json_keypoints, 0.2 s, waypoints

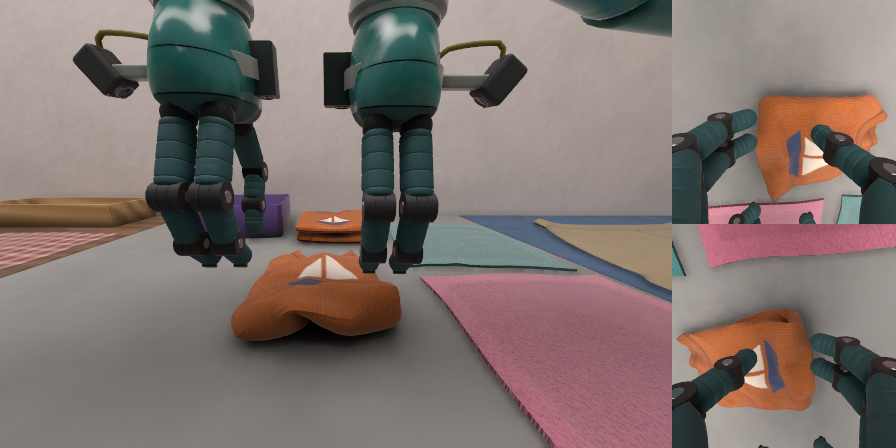R 375 -37 93, 11 0 -99, -99 2 -11, 44, tips 0 -31 145, 12 30 147, -12 30 146. L 373 83 99, 10 0 -99, 99 0 10, 45, tips 0 31 146, 12 -30 146, -12 -30 146. Base. Head 0 14. Camera 188 0 152, 97 0 -25, 0 -100 0
{"right": {"points": [361.8, -37.2, 212.1, 406.9, -37.3, 96.3, 342.9, -36.0, 89.3], "thumb": [0.0, -31.5, 145.3], "index": [11.5, 30.0, 146.5], "middle": [-11.5, 30.1, 146.5]}, "left": {"points": [361.2, 83.2, 218.0, 405.6, 82.6, 102.0, 341.1, 82.8, 95.4], "thumb": [0.0, 31.5, 145.7], "index": [11.5, -30.3, 146.5], "middle": [-11.5, -30.5, 146.4]}, "base": [0.0, 0.0, 0.000], "head": [0.002, 0.250]}

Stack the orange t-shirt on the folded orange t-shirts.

{"right": {"points": [358.2, -37.8, 204.9, 404.9, -37.7, 89.7, 340.6, -36.7, 81.9], "thumb": [0.0, -31.3, 145.3], "index": [11.5, 30.4, 146.6], "middle": [-11.5, 30.5, 146.5]}, "left": {"points": [356.9, 81.6, 211.0, 403.0, 80.7, 95.5, 338.4, 81.3, 88.1], "thumb": [0.0, 31.7, 145.7], "index": [11.5, -31.0, 146.5], "middle": [-11.5, -30.7, 146.3]}, "base": [0.0, 0.1, 0.000]}
